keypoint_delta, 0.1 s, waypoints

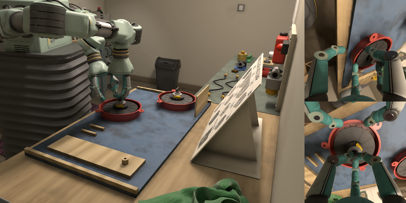R -110 363 971, 0 100 0, 97 0 22, 5, tips 0 -12 147, 7 5 147, -9 6 146. L -180 398 1040, 32 88 -34, 93 -23 28, 56, tips 0 35 146, 31 -18 146, -31 -18 146. Base. Camera 452, 1 37 93, 100 -3 0

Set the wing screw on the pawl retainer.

R499502499506500509498500495t500508496i495491496m501496498 L501508500506499501497502500t500500500i500500500m500500500 B500500500
